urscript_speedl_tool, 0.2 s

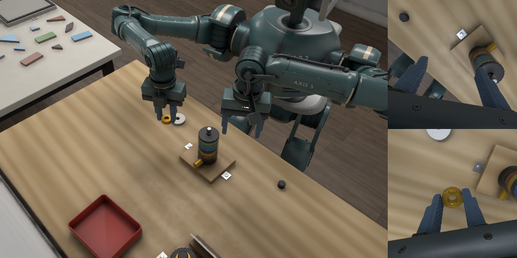R -73 696 675, 2 100 0, 97 -2 -26, 30. L 125 641 574, 0 100 0, -99 0 16, 72. Base. Camera 1639, 1 74 67, 100 -1 0

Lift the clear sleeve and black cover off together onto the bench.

speedl(in_tool([0.033, -0.141, 0.170, 0.01, 0.01, 0.75]), a=5) # right
rq_move(199) # right
speedl(in_tool([-0.053, 0.216, 0.000, 0.00, 0.00, 0.00]), a=5) # left
rq_move(87) # left
set_base([0.000, 0.000, 0.00])
